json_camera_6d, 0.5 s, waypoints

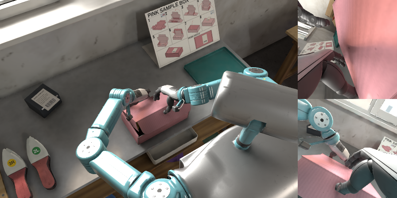R 52 24 1179, -32 60 74, -51 -77 40, 57, tips 16 11 124, 22 83 125, 4 83 125. L -53 12 1312, -17 29 94, -83 48 -29, 81, tips 14 1 124, 21 -95 126, 5 -96 125. Base. Camera 1931, 0 -57 -82
{"right": {"position": [0.052, 0.024, 1.179], "rotation": [-0.801, 0.243, -0.547, -0.505, -0.765, 0.399], "gripper": 0.057, "thumb": [0.016, 0.011, 0.124], "index": [0.022, 0.083, 0.125], "middle": [0.004, 0.083, 0.125]}, "left": {"position": [-0.053, 0.012, 1.312], "rotation": [0.538, 0.828, -0.157, -0.826, 0.481, -0.293], "gripper": 0.081, "thumb": [0.014, 0.001, 0.124], "index": [0.021, -0.095, 0.126], "middle": [0.005, -0.096, 0.125]}, "base": [0.000, 0.000, 0.000]}

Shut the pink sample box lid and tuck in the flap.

{"right": {"position": [0.050, 0.014, 1.167], "rotation": [-0.801, 0.244, -0.547, -0.505, -0.765, 0.399], "gripper": 0.057, "thumb": [0.015, 0.011, 0.124], "index": [0.022, 0.083, 0.125], "middle": [0.004, 0.083, 0.125]}, "left": {"position": [-0.055, 0.012, 1.312], "rotation": [0.535, 0.830, -0.159, -0.828, 0.478, -0.294], "gripper": 0.082, "thumb": [0.015, 0.002, 0.124], "index": [0.021, -0.095, 0.126], "middle": [0.005, -0.096, 0.125]}, "base": [0.001, -0.001, 0.000]}
